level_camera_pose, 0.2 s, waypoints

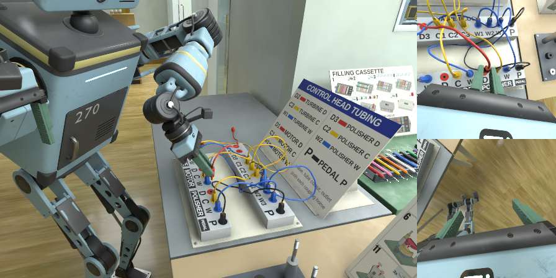R -299 214 353, 0 100 0, -37 0 -93, 110. L 4 410 598, 56 82 -5, -8 0 -100, 14. Base. Camera 525, 0 47 88, 100 -1 0
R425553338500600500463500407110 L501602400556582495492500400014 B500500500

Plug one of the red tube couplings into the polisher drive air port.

L501609399558581493489500401000
